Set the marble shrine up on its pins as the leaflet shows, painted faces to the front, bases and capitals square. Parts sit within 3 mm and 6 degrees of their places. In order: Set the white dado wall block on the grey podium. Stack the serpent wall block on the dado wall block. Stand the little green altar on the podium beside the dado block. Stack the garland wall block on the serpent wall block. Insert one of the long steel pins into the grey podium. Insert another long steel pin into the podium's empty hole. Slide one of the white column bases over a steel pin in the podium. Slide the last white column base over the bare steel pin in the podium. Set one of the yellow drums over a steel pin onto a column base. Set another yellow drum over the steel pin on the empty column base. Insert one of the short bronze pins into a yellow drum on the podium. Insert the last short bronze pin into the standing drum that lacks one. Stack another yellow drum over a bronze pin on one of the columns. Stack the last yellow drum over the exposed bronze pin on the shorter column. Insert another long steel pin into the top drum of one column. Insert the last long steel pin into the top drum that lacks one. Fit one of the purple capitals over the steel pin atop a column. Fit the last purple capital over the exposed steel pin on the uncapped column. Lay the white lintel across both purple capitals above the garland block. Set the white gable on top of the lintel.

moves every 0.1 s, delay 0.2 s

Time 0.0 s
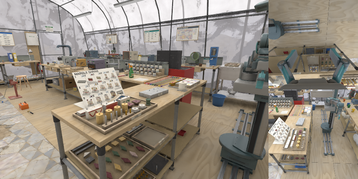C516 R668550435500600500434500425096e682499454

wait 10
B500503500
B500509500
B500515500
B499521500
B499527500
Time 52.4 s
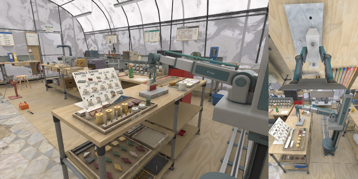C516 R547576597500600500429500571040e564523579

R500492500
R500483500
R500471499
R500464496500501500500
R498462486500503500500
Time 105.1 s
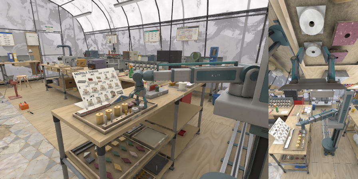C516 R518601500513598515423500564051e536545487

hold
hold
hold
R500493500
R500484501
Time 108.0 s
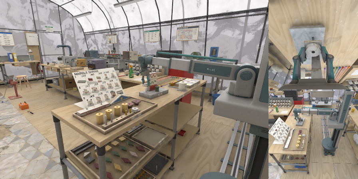C516 R531580579514598514430500571050e544525556

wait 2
R500500500
R500502500
R500504499
R500506499
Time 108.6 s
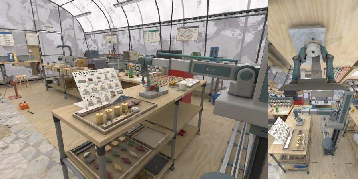C516 R531581579514598514430500571050e544527556

R500507499
R500507500
R500507500
R500508500
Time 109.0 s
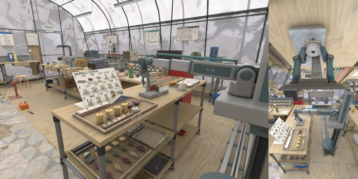C516 R531583578514598514430500571050e544528556

R500508500
R500507500
R500507500
R500507500
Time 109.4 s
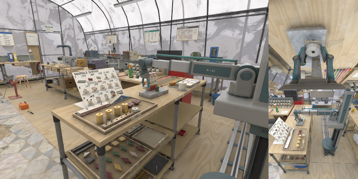C516 R531585578514598514430500571050e544531556

R500507500
R500508500
R500508500
R500508500
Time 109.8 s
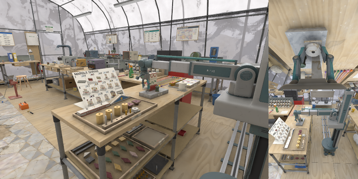C516 R531588579514598514430500571050e544533556

R500507500
R500507500
R500507500
R500507500
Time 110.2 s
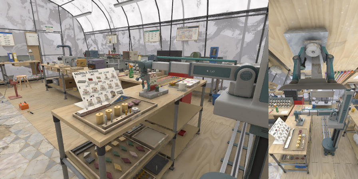C516 R531590579514598514430500571050e544535556

R500507500
R500507500
R500507500
R500505500500500500510
